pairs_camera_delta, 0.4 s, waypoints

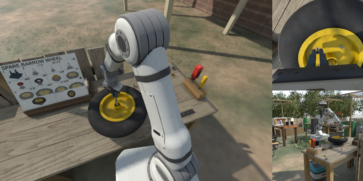R -136 34 768, 0 65 76, 91 32 -28, 10. Base. Head -7 49. Camera 757, 0 -66 -75

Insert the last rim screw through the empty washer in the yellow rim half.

position x=-2 y=+4 z=+2 rotation rx=-0.4 ry=-0.1 rz=+0.1 grip=-3 | base forward=+0 left=+0 turn_left=+0.1
